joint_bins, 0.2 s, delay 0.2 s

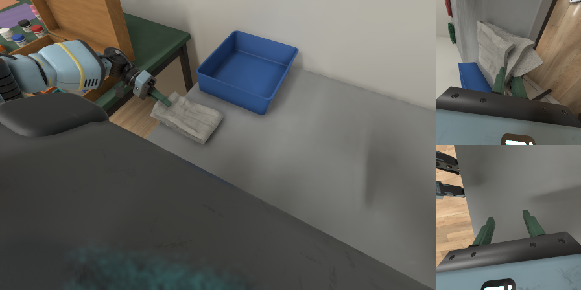R joints 117 89 -90 123 111 -77 -59, 369 -350 162, 0 42 -91, 100 1 1, 60. L joints 87 71 -85 72 -34 72 -20, 471 416 30, 6 -81 -59, 0 59 -81, 14. Torso joints 414. Base. Head 29 60. Camera 168 32 504, 44 24 -87, 48 -88 0

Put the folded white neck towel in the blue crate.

128 128 128 128 128 128 128 140 133 132 130 137 125 128 137 18 128 128 128 128 128 128
